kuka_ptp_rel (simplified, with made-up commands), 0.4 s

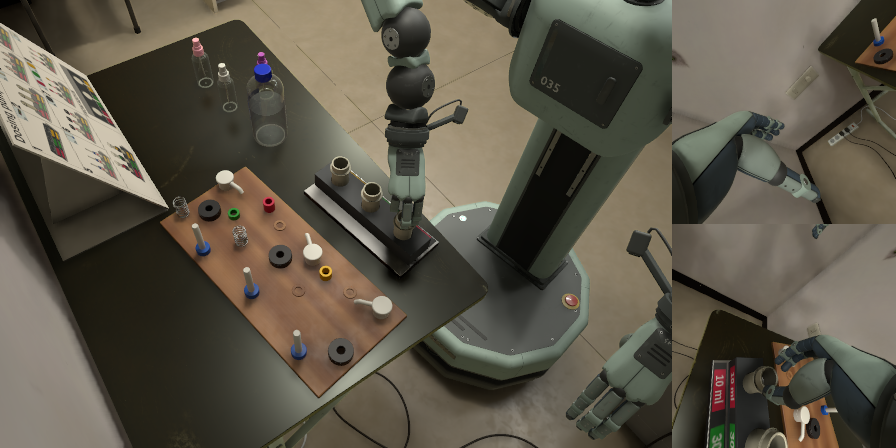R joints 132 36 46 135 30 14 -45, 401 -77 111, 0 0 -100, 71 70 0, 30, tips 12 18 104, 20 61 106, 6 61 105, -8 34 52. L joints 151 55 43 119 60 1 -32, 486 282 216, 0 0 -100, -100 0 0, 81, tips 13 10 103, 18 -89 104, 3 -89 105, -11 -90 102. Torso joints 630. Base. Camera 845 209 827, -39 -40 -83, -73 69 1

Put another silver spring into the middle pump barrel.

R: PTP_REL {A1 0.44, A2 0.41, A3 -0.06, A4 -0.26, A5 0.09, A6 -0.75, A7 -0.29}
R: GRIP(33.0)
R: SET_ring({ring_x 0.0, ring_y -0.1, ring_z 2.1})
